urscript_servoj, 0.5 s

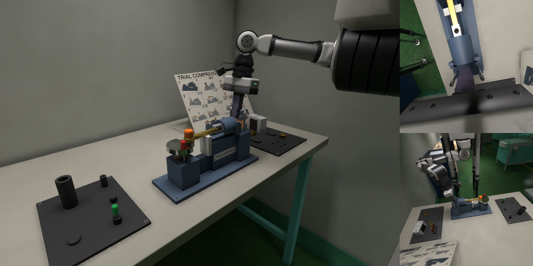R joints 81 84 -83 122 96 -93 128, 622 -102 163, -1 17 -98, 100 7 0, 0. Torso joints 690. Base. Camera 123 402 382, 75 -54 -38, -59 -81 -2
servoj([1.4051, 1.4638, -1.4541, 2.1304, 1.6811, -1.6202, 2.2275])
rq_move(255)
set_torso([0.690])
set_base([0.000, 0.000, 0.0000])

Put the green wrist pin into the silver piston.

servoj([1.2534, 1.5635, -1.3613, 2.2132, 1.7821, -1.6283, 2.3812])
rq_move(220)
set_torso([0.680])
